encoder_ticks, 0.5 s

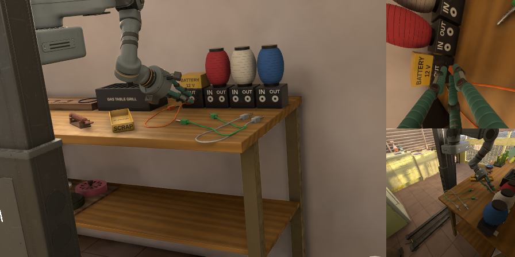R joints 43 -61 90 123 61 -108 -100, 604 -114 832, 84 -21 -50, -45 -78 -43, 19. Torso joints 851. Base. Camera -820 -916 1127, 85 47 -24, 46 -88 -10
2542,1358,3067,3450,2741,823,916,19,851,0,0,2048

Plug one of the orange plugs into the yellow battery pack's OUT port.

2627,1394,3084,3457,2548,726,821,0,852,0,0,2048
